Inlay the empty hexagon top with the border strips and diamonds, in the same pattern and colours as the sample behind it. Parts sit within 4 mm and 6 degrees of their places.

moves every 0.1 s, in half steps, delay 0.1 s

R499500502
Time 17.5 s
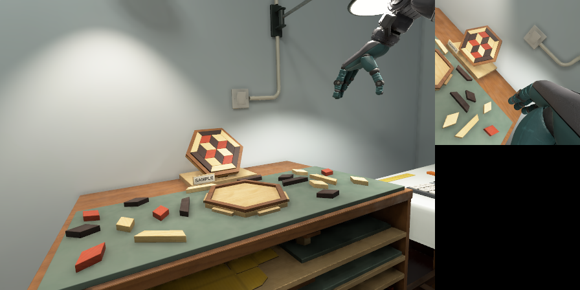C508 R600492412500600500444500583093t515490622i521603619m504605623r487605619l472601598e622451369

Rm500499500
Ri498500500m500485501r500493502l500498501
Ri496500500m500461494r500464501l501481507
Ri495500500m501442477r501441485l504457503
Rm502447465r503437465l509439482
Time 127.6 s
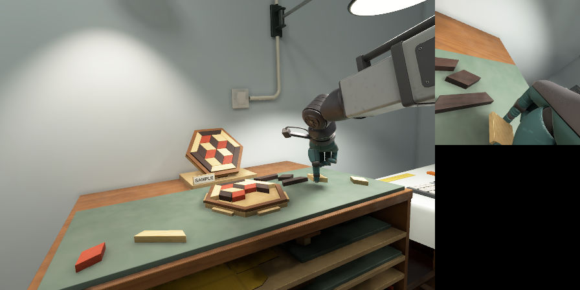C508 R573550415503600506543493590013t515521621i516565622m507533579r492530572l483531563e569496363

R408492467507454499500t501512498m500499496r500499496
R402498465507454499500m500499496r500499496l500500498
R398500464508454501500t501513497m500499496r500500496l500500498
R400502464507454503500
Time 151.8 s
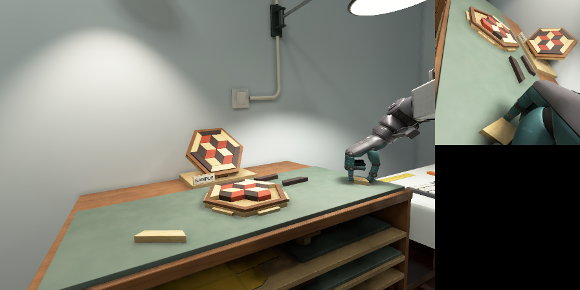C508 R608557418496600501405496530017t515521623i515569623m507536587r491532578l481533570e632502390

R497504501t500502499i500498500
R497496501499502502500t501507498i501495499m500500499r500499498l501500499
R496484500499508502500t501513496i501490498m500499496r501499496l501499497
R490462498502518501500t501514496i502487497m500498496l502499496
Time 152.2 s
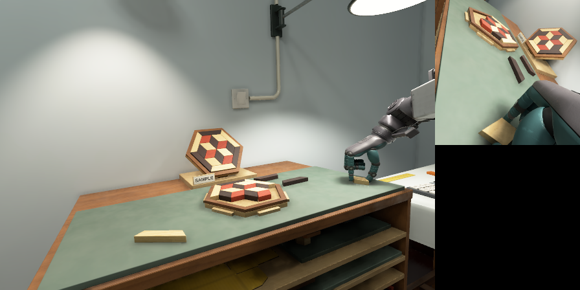C508 R607556418495600501405495532015t515522622i515567623m507536586r491531578l482532570e632502390

R477450493502528501500t501513497m500498496r500499496l502499496
R449458482501540503500m500498496r500499496l502500496
R421478473501550503500i502487498m500498496r500499496l501500496
R404492466502554501500m500499496r500499496l501499496
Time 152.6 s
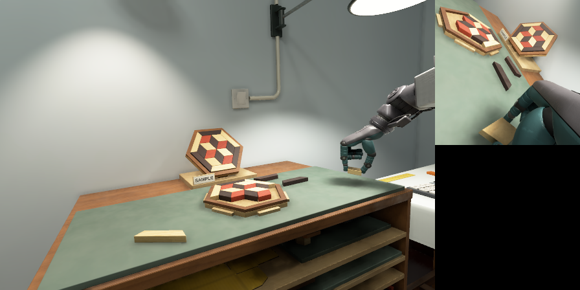C508 R600548416494600502415494553013t515522622i515567623m507534581r492530573l483531564e626495382

R398498464504554501500m500499496r500499496l501499496
R396500465504554501500m500499496r500499496l501500496
R397502465502556501500i501489498m500499496r500499496l500500497
R396502465502556501500m500499496r500499496l500500498
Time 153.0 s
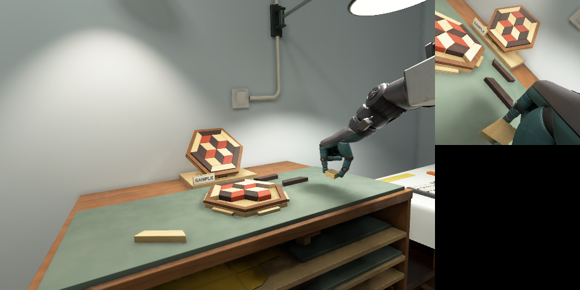C508 R579547408496600506443493582012t515522622i516566623m507532577r492529569l484531559e603493363

R396500465504554501500m500499496r500500496l500500498
R396500465504552501500
R396500465502554501500m500500497r500500497
R396500465502554501500
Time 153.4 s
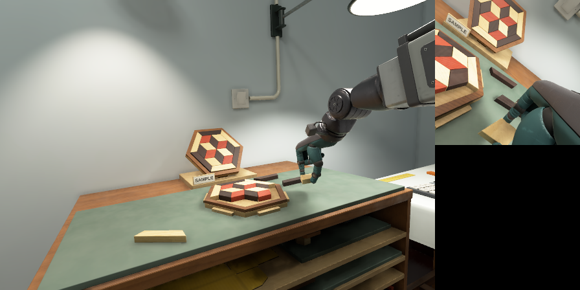C508 R558547401498600509479491597012t515522622i515566623m507531573r492528565l483531557e578493349

R397500467504554501500
R399500468504556500500m500501498r500501498
R400500469503556499500
R400500469502556501500
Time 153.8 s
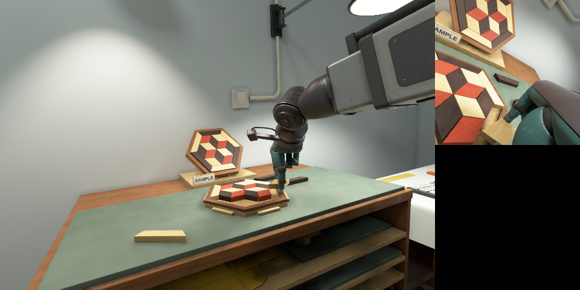C508 R536547394503599511518488598012t515522622i515566623m507532570r492528564l483531556e550494341

R407502469500554500500
R422504475501546498500
R440506483500538500500
R463506490498526499500
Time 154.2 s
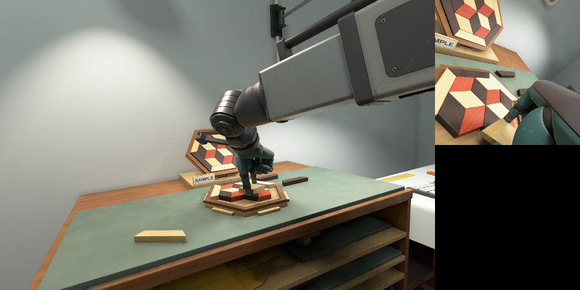C508 R518547387507599512551486585012t515522622i515566623m507533570r492529564l483531556e522495339

R481504494498516499500
hold
hold
hold
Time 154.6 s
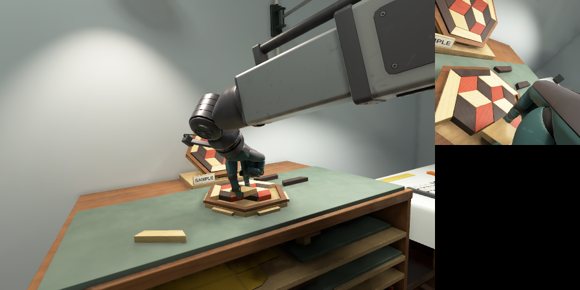C508 R514548386508599511560486579012t515522622i515566623m507533570r492529564l483531556e513496340

hold
hold
R503502503
hold
hold
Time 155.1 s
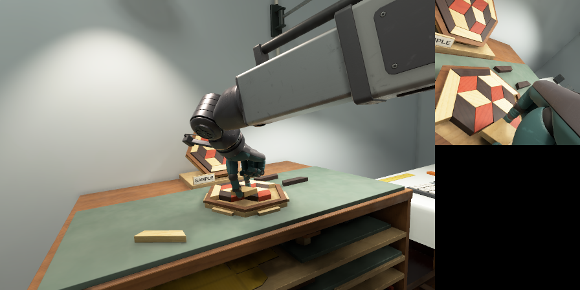C508 R514548386508599511560486579012t515522622i515566623m507533570r492529564l483531556e514496340

hold
R502506501500502500500
R502512501500504500500
R500518500
R499518502
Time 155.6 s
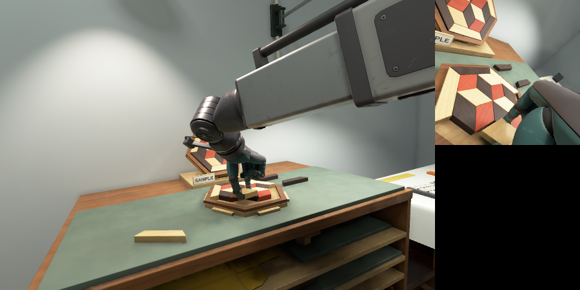C508 R515550386509599511561486578012t515522622i515566623m507533570r492529564l483531556e514497340

R501512507
R502504512
R502500512
hold
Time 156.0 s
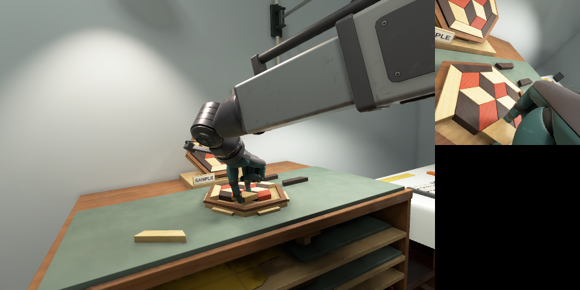C508 R515552387509599510561486578012t515522622i515566623m507533570r492529564l483531556e513500341

hold
hold
R500502500t501507499i500495499r500500499
Rt500501500i500501500r500500499
Rt500499500r499500500
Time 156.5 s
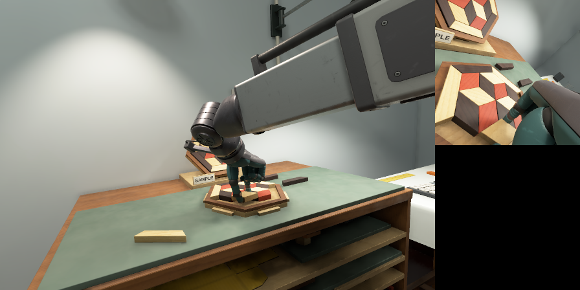C508 R515552387509599510561486578013t515521622i515565623m507533570r492529564l483531556e513499341

R499500502t500499500r499500500
Rt500499500i500501500r500500499
R500498500t500499500r500500499
R502486501t500495499i500505500m500500501r500500501l500500501
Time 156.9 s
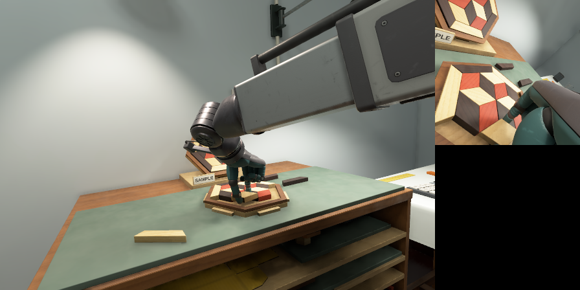C508 R515552387509599511561486578016t514519622i515567623m507533570r492529565l483531556e513500341

R496474499497496501500i500510500m500500503r500500505l500500502
R476476484497490501500t501497499i500508500m500502511r499501510l500500508
R453488466497486501500t501501500m500501507l500500508
R433496452497480501500m499503511r499502508l499501510
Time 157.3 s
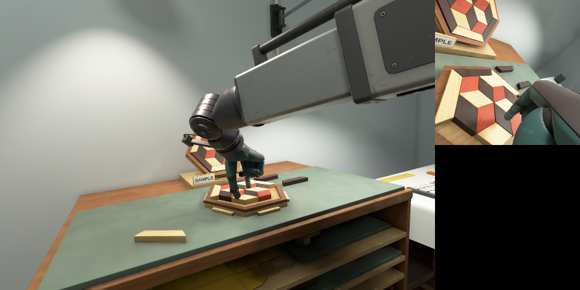C508 R513548386508599510558487580024t515515621i515575623m507533573r492529569l483531559e513496340

R421498445497476501500t500503500m499502507l499502507
R418500441497474503500t500503500m499502507l500501502
R418500441497472503500m500501503r500501501l500501502
R418500441495472502500m500501503l500501502
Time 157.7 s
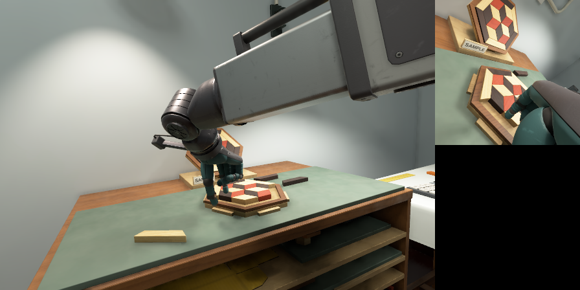C508 R497547374506599509545489589023t515517622i515576623m506535584r491531577l482532568e504495329

R418500441495472502500
R420504442495472502500
R425508446495474502500
R439516458495478502500
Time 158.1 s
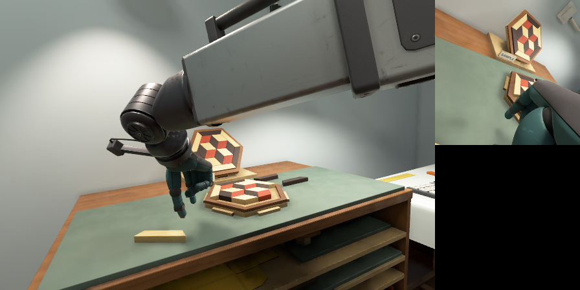C508 R481547363504600508528492596022t516519622i515576623m506536587r491532578l482533570e495494318

R457522472497480503500
R476520484497486503500
R490512494497492501500
R496506499
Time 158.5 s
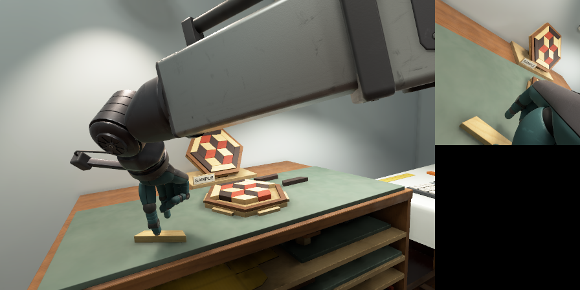C508 R469551354501600506512494599022t516519622i515576623m506536587r491532578l482533570e490497312

hold
hold
hold
R501516503t500502500i500498500
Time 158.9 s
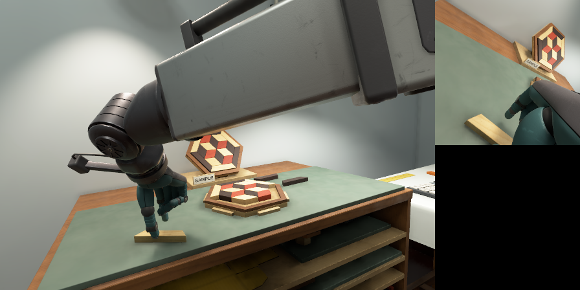C508 R468552354501600505511495599022t516519622i515576623m506536587r491532578l482533570e490497312

R501530503t500506500i500494500
R501528503t500509500i500491500
R503518503t499511500i500490500
R501508503t499510500i500491499
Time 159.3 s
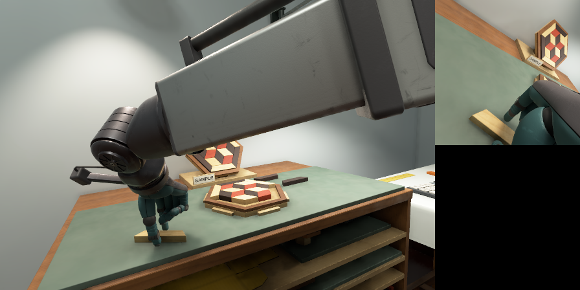C508 R468557354501600505511495599013t516525622i515569623m506536587r491532578l482533570e490501312

Rt500510500i501492499
Rt499510500i500498500
Rt500506499i500501500
Rt500505498i500502500
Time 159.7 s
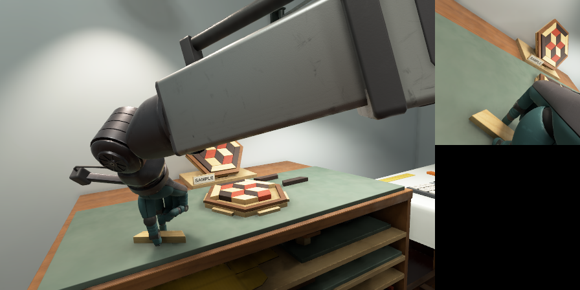C508 R468557353501600504511496599007t515528623i516563622m506536587r491532578l482533570e490501312

R502506505t500509496i500497499m500499497r500499497l501499499
R502498505t501518495i502488498m500498496r500499496l501499496
R504484506502498501500m500498496r500499496l502499496
R510462508502494501500t501513497i502487497m500498496r500499496l502499496
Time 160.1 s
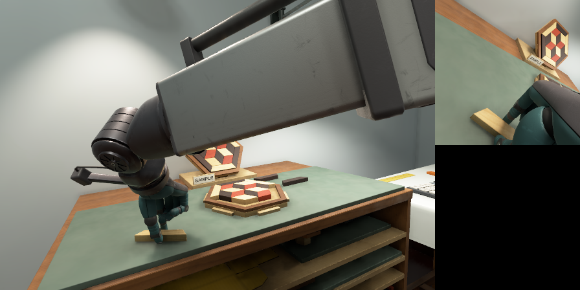C508 R468557354501600504511495599003t515531621i516564622m506535585r491531576l482532568e490501313

R521448513500488500500i501488497m501498496r500499496l502500496
R546460525500484500500i501488497m501499496r500499496l501499496
R569478538500482500500m501499496r500499496l501499496
R585492547500480500500m500499496r500499496l500499496
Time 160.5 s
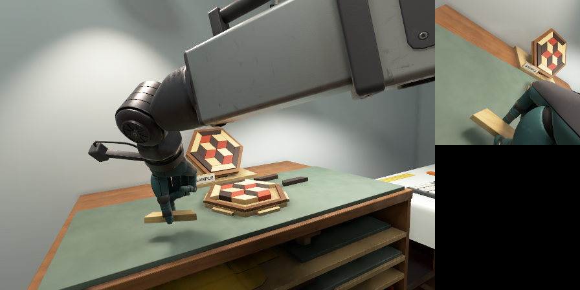C508 R475548358500600505501495600001t515532622i516563622m507533579r492530572l484531562e497494314

R590496549500478500500m500499496r500499496
R594500550500480500500t502513496m500499496r500499496
R592500550500480500500m500499496r500500496l500501498
R591500552502480501500
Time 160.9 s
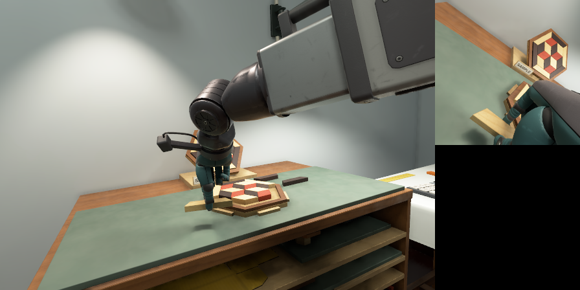C508 R492547366500600505488495599001t515532622i516563622m507532575r492529568l483530559e518493322

R591500552502480501500m500500497r500500496
R590500549500480500500
R585502547500480500500
R572504540501482498500m500501498r500500498
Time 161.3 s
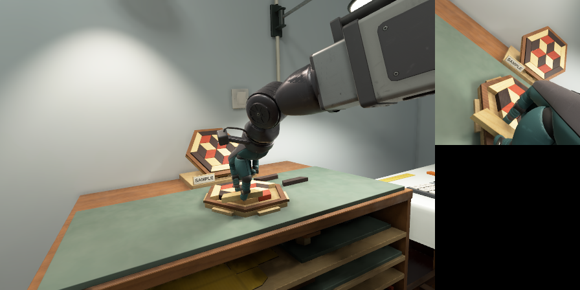C508 R513547377498600504471495596001t515532622i516563622m507532572r492528565l483531556e538492330

R555504530501486498500
R535504520501492498500
R519504512500496500500
R507504505500498500500
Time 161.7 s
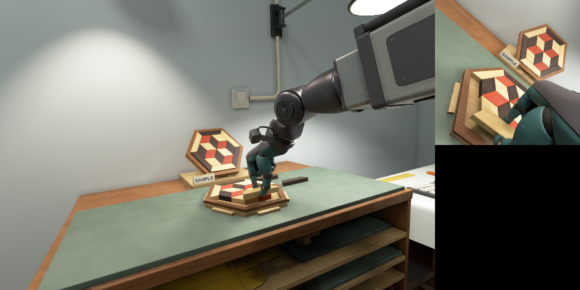C508 R523548383498600505463495593001t515532622i516563622m507533570r492528565l483531556e550493336

hold
R499500502
hold
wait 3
R500500500500498500500
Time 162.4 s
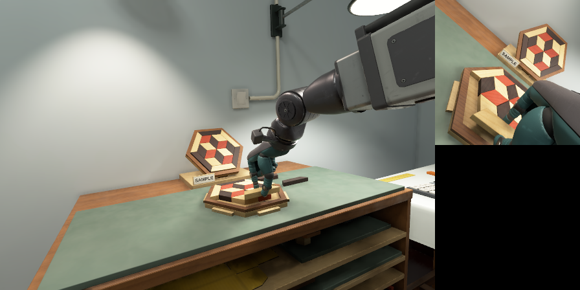C508 R524548383498600505462495592001t515532622i516563622m507533570r492528565l483531556e551493336

hold
hold
hold
R501506498
R502512494500502500500
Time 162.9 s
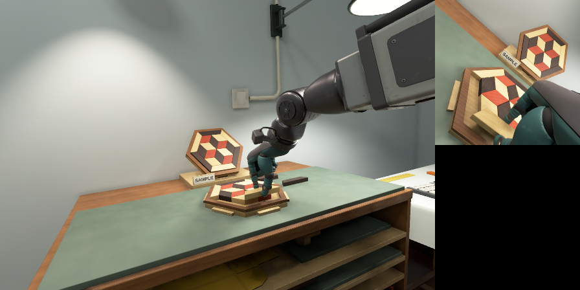C508 R524548383498600505461495592001t515532622i516563622m507533570r492528565l483531556e551493336

R502516494
R500514500
R497510507
R496504511
